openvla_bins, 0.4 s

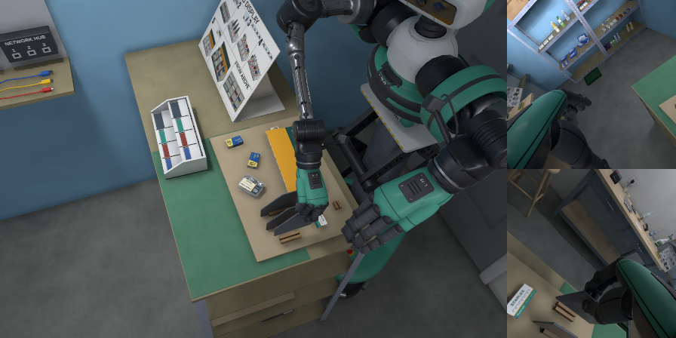R 136 111 1063, -22 64 74, 35 76 -55, 0, tips 15 40 124, 24 54 125, 7 54 125, -9 41 57, -21 40 52. L 212 87 696, -3 57 82, 94 -26 22, 96, tips 15 12 123, 21 -106 124, 4 -106 125, -13 -107 122, -28 -104 102. Base. Camera 1926, 3 -57 -82

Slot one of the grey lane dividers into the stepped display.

102 81 112 127 129 130 0 128 128 128 128 128 128 128 128 128 128 130 127 128 128 127 128 128 128 128 128 128 255 128 128 128 128 128 128 128 128 128 128 128 128 128 128 128 128 128 128
